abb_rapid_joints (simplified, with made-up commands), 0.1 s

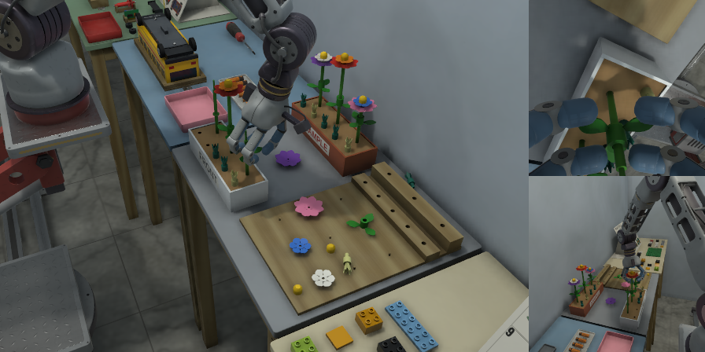R joints 46 37 105 -3 54 107, 610 -357 113, -22 16 -96, -86 -49 12, 23, tips 18 -20 131, 18 20 130, -18 15 128, -18 -15 128. Torso joints 408. Base. Camera 282 -1105 734, 33 69 -64, 90 -43 0
MoveAbsJ [46.1,36.7,104.7,-3.4,54.2,107.4], v10, fine, tool0;
g_MoveTo 23.3;
Set_thumb [18.1,-19.7,130.9];
Set_index [18.4,19.6,130.4];
Set_middle [-18.4,15.5,128.4];
Set_ring [-18.4,-14.8,128.2];
Set_torso [407.8];
Set_base [0.0,0.0,0.0];

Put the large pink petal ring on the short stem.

g_MoveTo 23.6;
Set_thumb [18.1,-19.7,130.4];
Set_index [18.4,19.7,130.3];
Set_middle [-18.4,20.0,130.4];
Set_ring [-18.4,-20.4,130.2];
